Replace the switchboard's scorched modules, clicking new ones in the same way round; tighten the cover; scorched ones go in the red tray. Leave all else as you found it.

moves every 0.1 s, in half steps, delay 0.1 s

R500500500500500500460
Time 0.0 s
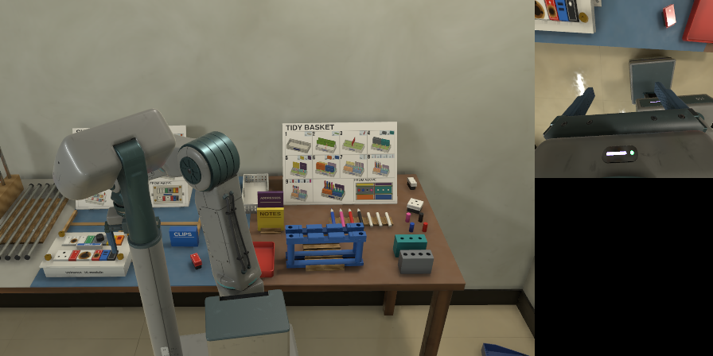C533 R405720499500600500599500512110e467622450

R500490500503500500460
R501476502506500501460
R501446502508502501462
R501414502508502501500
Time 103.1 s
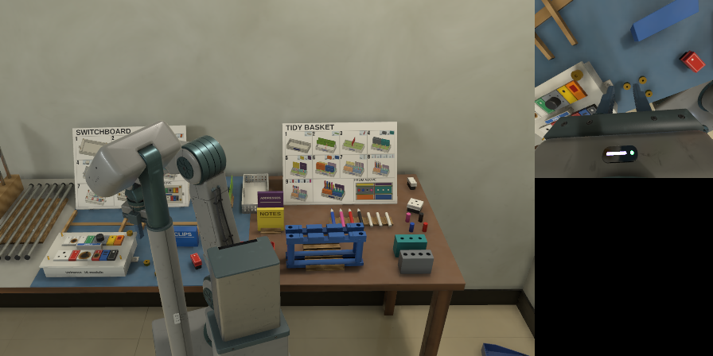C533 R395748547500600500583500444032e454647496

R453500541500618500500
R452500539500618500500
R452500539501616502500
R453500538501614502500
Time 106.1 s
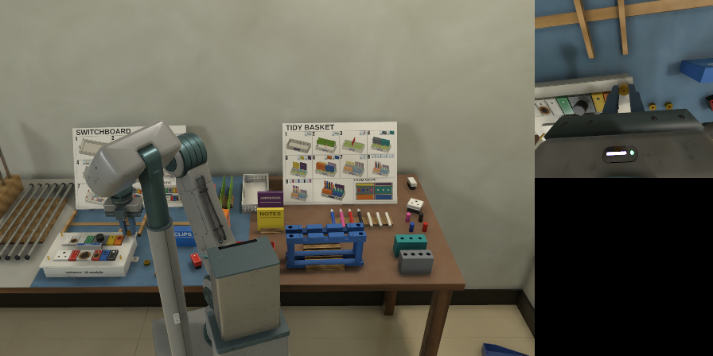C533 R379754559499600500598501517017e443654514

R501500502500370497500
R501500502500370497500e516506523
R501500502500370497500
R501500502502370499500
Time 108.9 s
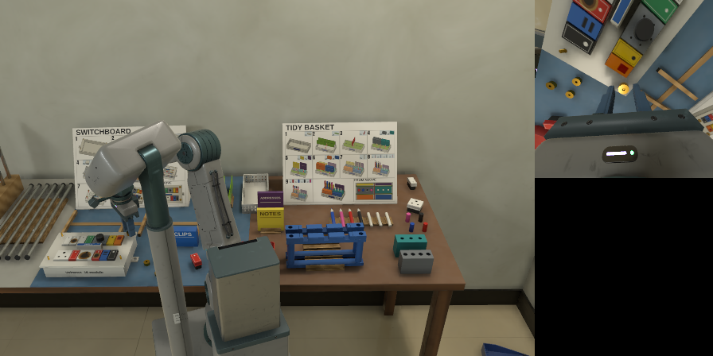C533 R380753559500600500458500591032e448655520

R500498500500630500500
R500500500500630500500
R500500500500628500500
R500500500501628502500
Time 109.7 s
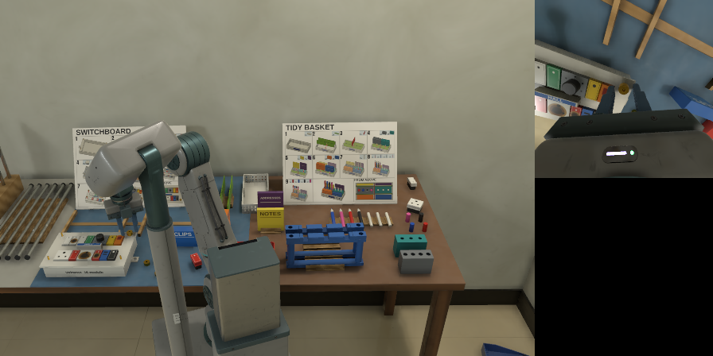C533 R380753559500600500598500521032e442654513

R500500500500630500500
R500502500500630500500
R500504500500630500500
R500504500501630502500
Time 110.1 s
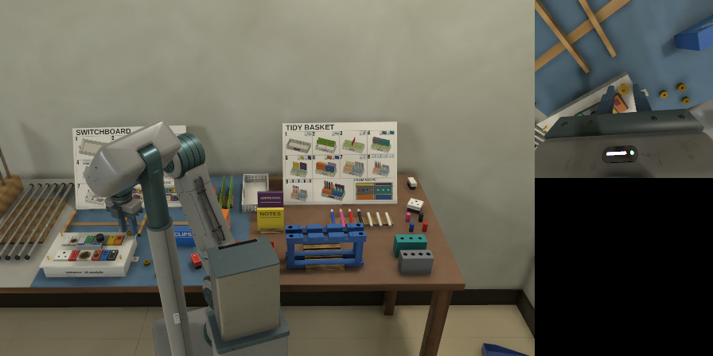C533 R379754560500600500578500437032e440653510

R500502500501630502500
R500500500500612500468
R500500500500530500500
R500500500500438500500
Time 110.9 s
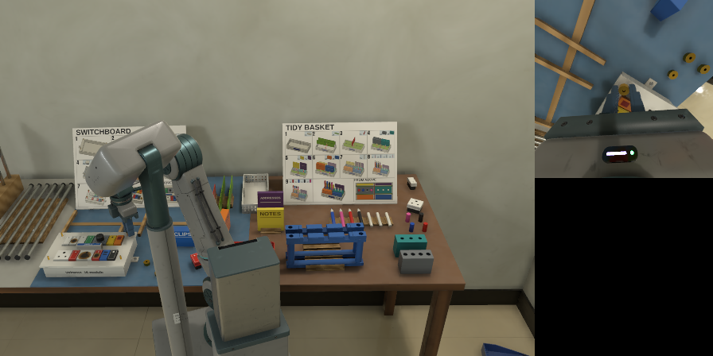C533 R379754559500600500575500434019e440654511

R501500502500370500500
R501500502502370499500
R501500502502370499500
R501500502502370499500
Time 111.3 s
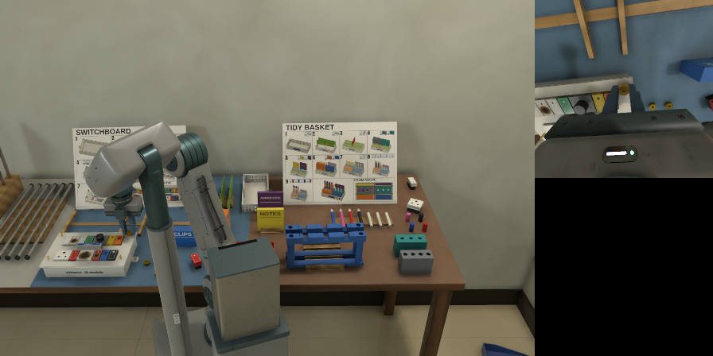C533 R379754559499600500598501517019e443654514

R501500502500370497500
R501500502500370497500
R501500502502370499500
R501500502502370499500
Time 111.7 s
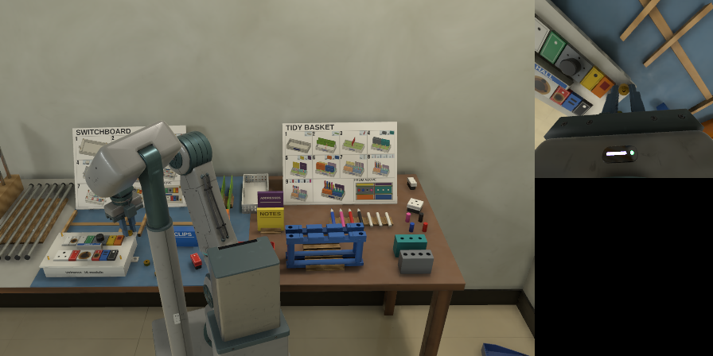C533 R379754559500600500548501588019e446655517

R501500502502370499500
R501500502502370499500
R501500502502370499500e520508528
R501500502502370499500
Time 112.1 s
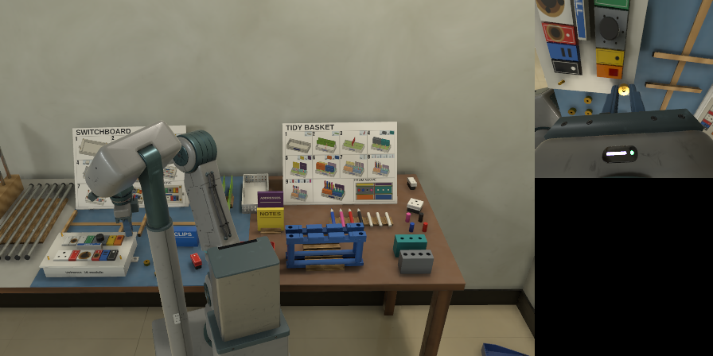C533 R379754559500600500461500592019e449656522

R501500502500370500500
R501500502500370500500
R501500502500372500500
R501500502502372499500
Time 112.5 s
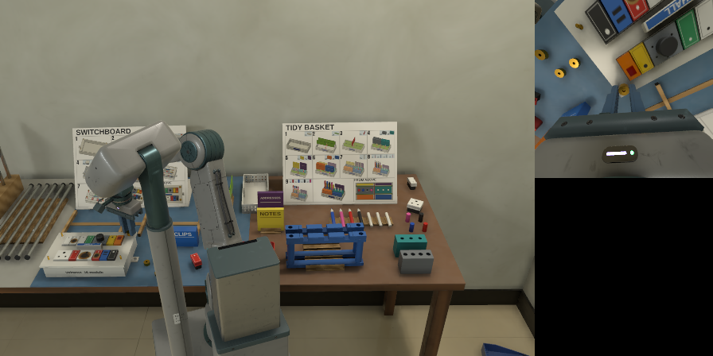C533 R379754559499600500404500527019e453658528

R501502502502370499500
R501502502502378499500
R503502503499420498500
R503502503499466498500
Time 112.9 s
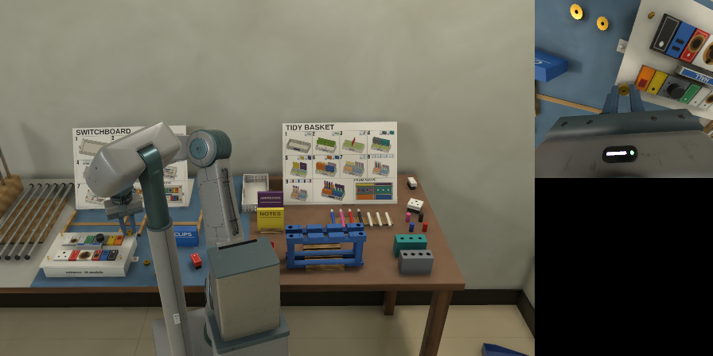C533 R379754559499600500416499446019e457661534

hold
hold
R501500502502552499513
R501498502502602499500
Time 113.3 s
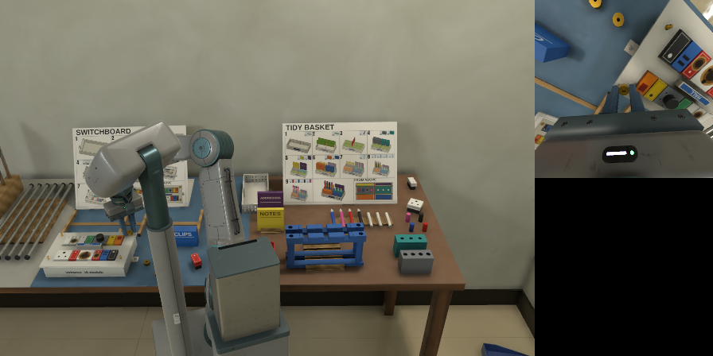C533 R379754559499600500419499441021e457661534

R499494498501628502500
R500496500501630502500
R500498500500630500500
R499498498500630500500
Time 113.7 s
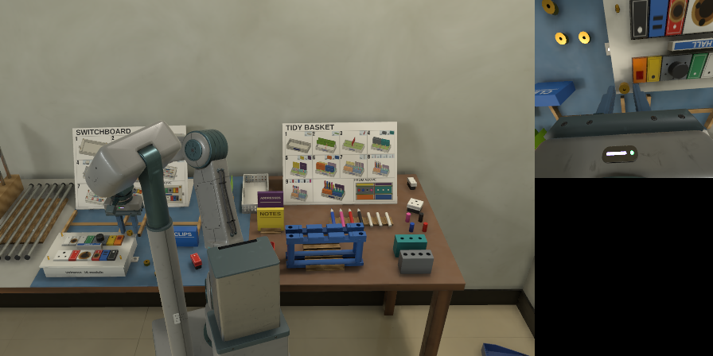C533 R380753560500600500403500524032e452657526

R500498500500630500500
R502498499501630502500
R500500500501630502500
R500500500501628502500
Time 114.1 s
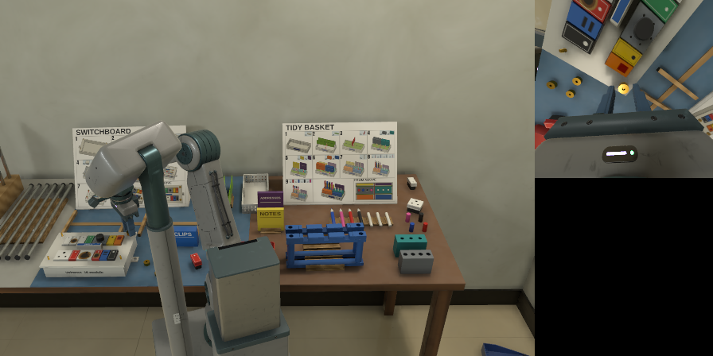C533 R379753560500600500458500591032e448655520

R500500500498628501500
R500500500498630501500
R500500500500630500500
R500500500500630500500
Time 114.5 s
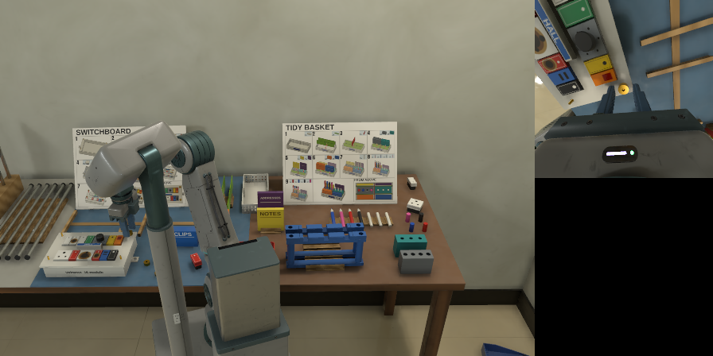C533 R379753560500600500544500590032e445654516

R499500498500630500500
R500500500500630500500
R500500500500630500500
R500500500501630502500
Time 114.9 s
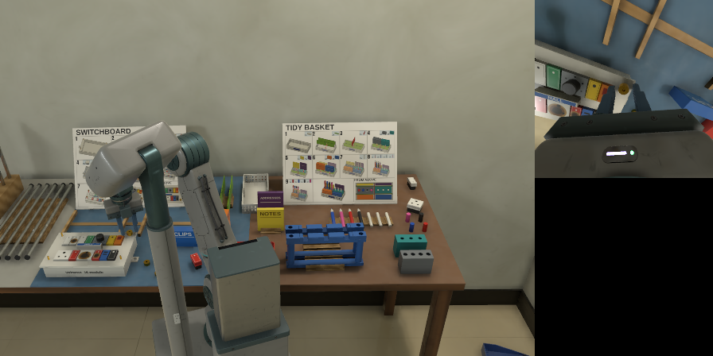C533 R379753559500600500598500521032e442654513

R502500499501630502500
R502502499501630502500
R500504500498630501500
R500504500498628501500
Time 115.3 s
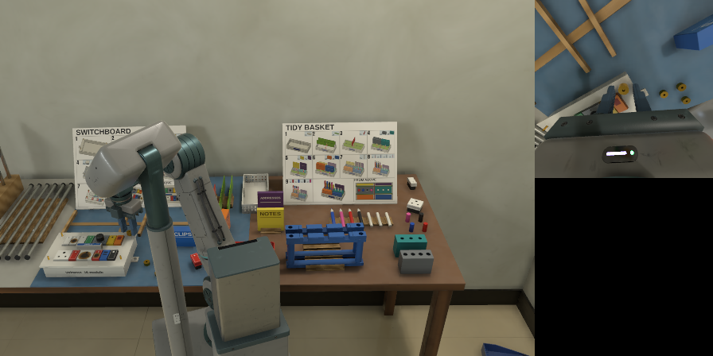C533 R380753559500600500578500437032e440654510

R500502500500628500500
R500500500500614500468
R500500500500532500500e503500503
R500500500500438500500
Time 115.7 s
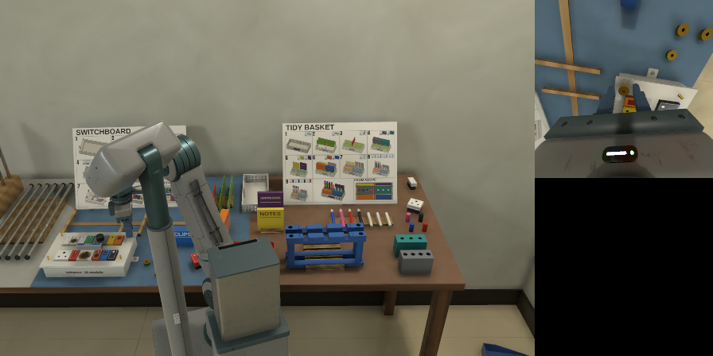C533 R379754559500600500508500400018e438654509

R500500500500382500500
R500500500500370500500
R500500500500370500500
R500500500500370500500
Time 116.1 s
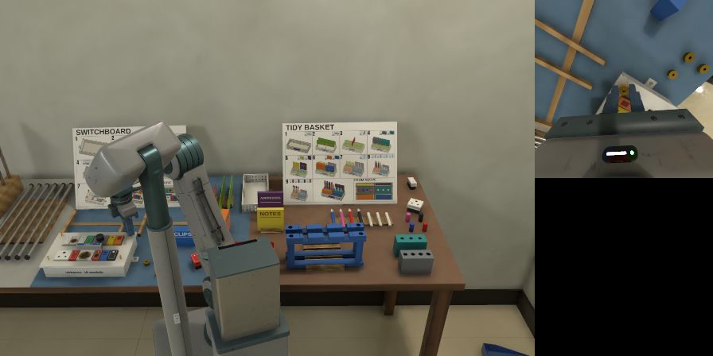C533 R379754559500600500575500434018e441654511

R500500500500370500500
R501500502500370500500
R501500502500370500500
R501500502502370499500
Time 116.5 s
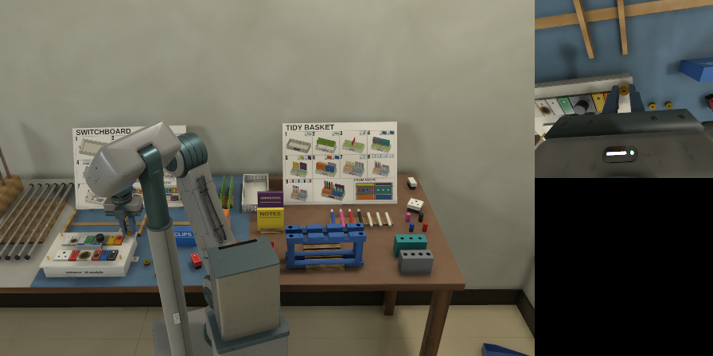C533 R379754559500600500599500517018e443654514

R501500502502370499500
R501500502500370500500
R501500502499370498500
R501500502502370499500e517506525
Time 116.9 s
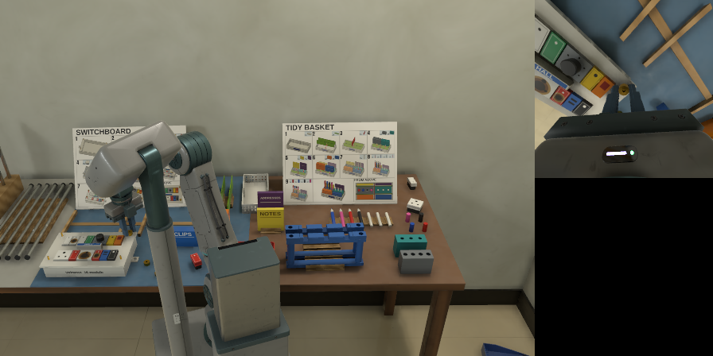C533 R379754559499600500548501588018e445655517

R501500502502370499500
R501500502502370499500
R501500502502370499500
R501500502502370499500
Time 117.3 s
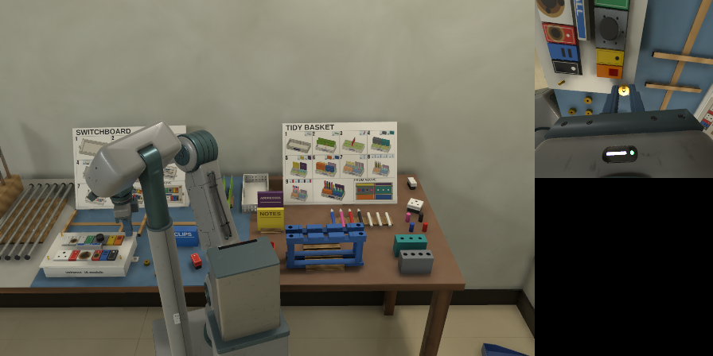C533 R379754559500600500461500592018e449656522

R501500502500370500500
R501500502500370500500
R501500502500370500500
R501502502502370499500
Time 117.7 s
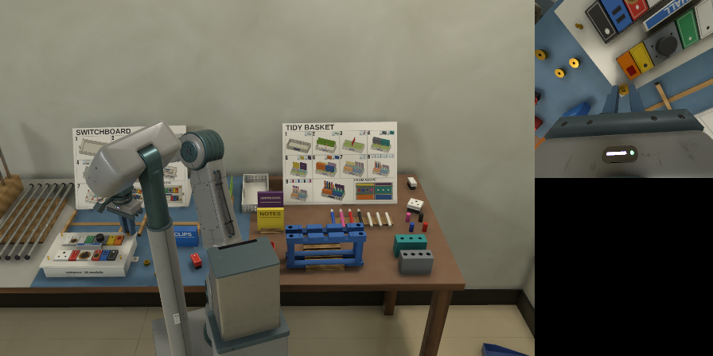C533 R379753559499600500404499527018e453658527

R501502502502370499500e524520542
R501502502499378498500
R501502502499420498500
hold
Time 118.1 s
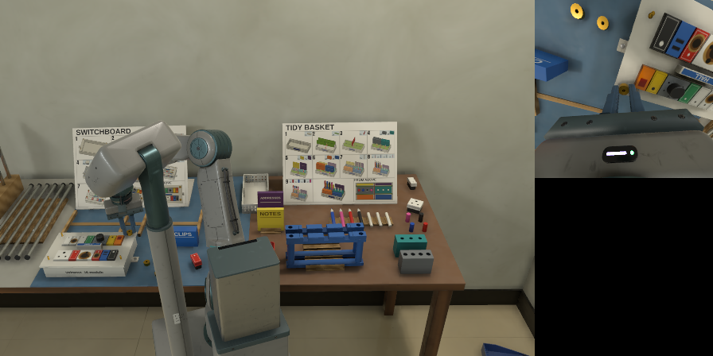C533 R379753559500600500416499445018e457662535

hold
hold
R503500500500550500514
R503498500500600500500
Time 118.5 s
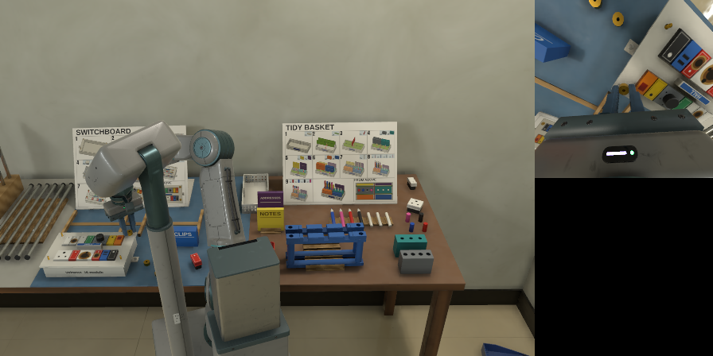C533 R379753559499600500419499441017e457661534

R503496500502630499500
R499496498501630502500
R500498500501630502500
R500498500500630500500
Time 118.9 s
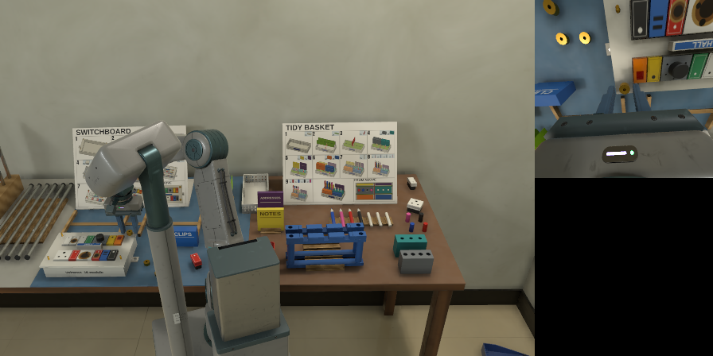C533 R379753559499600500403499523031e452657526

R500498500500630500500
R500498500500630500500
R500500500500630500500
R498500501500630500500
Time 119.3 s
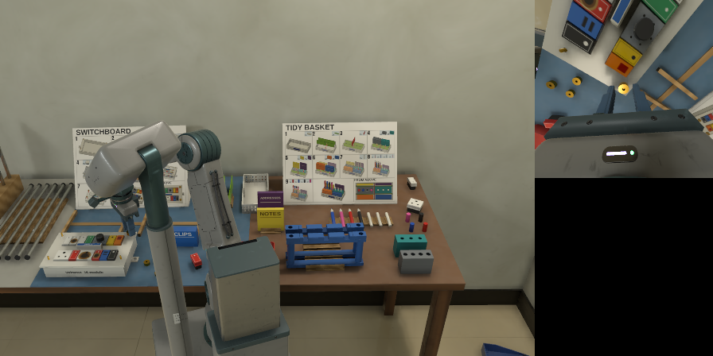C533 R380753559500600500458500591031e448655520

R499500498501630502500
R502500499501630502500
R502500499500628500500
R500500500498628501500
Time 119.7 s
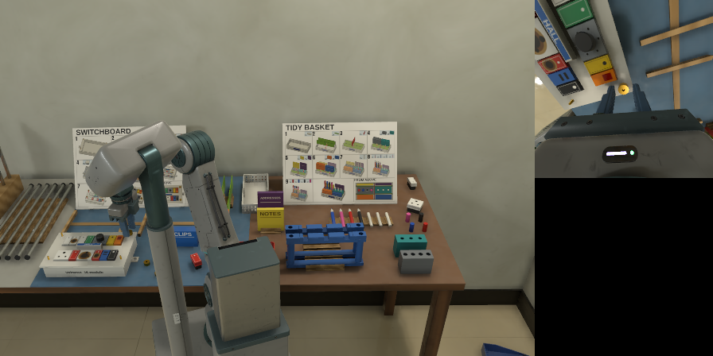C533 R380753559500600500545500590031e445654516

R500500500498630501500
R500500500500630500500
R500500500500630500500
R499500498501630502500
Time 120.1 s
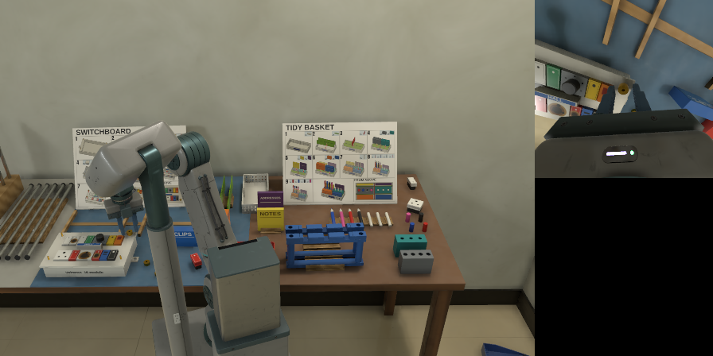C533 R379753559500600500598500522031e442654513

R500500500501630502500
R500502500500630500500
R500504500500630500500
R500504500500630500500
